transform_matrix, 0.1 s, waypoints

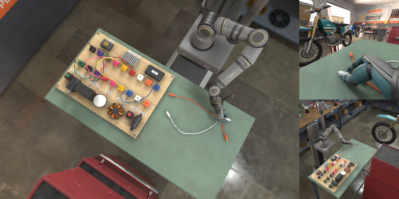R 404 359 -4, -18 67 -72, 96 27 1, 1, tips 14 30 104, 13 49 106, 6 37 58. Base. Camera 787 75 1159, -20 -12 -97, -53 85 0
matrix: -0.202 0.962 -0.184 0.404 0.693 0.273 0.667 0.359 0.692 0.007 -0.722 -0.004; gripper: 0.001; thumb: 0.014 0.030 0.104; index: 0.013 0.049 0.106; middle: 0.006 0.037 0.058
base: 0.000 0.000 0.000

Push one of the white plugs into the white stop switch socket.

matrix: -0.198 0.962 -0.190 0.403 0.699 0.274 0.661 0.360 0.687 -0.002 -0.726 -0.006; gripper: 0.000; thumb: 0.015 0.050 0.096; index: 0.017 0.028 0.096; middle: 0.006 0.037 0.057
base: 0.000 0.001 0.000
